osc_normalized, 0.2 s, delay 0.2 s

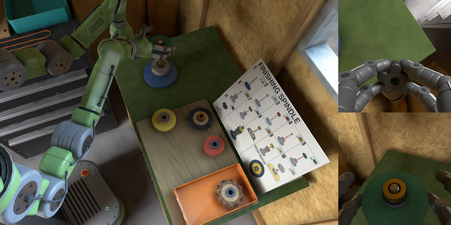R 705 110 224, 86 10 -50, 12 -99 0, 112, tips 18 -64 147, 18 64 147, -18 52 148, -18 -52 148. L 631 288 75, 0 0 -100, -57 82 0, 10, tips 19 13 146, 18 -13 146, -18 -22 147, -18 23 146. Base. Camera 283 -482 1073, 28 34 -90, 80 -60 2

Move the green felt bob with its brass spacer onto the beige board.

[-0.022, -0.055, 0.121, 0.000, 0.000, 0.000, -0.78, 0.000, 0.000, 0.000, 0.000, 0.000, 0.000, 0.000, 0.000, 0.000, 0.000, 0.000, 0.000, 0.000, 0.000, 0.000, 0.000, 0.000, 0.000, 1.00, 0.000, 0.000, 0.000, 0.000, 0.000, 0.000, 0.000, 0.000, 0.000, 0.000, 0.000, 0.000, 0.000, 0.000, 0.000]
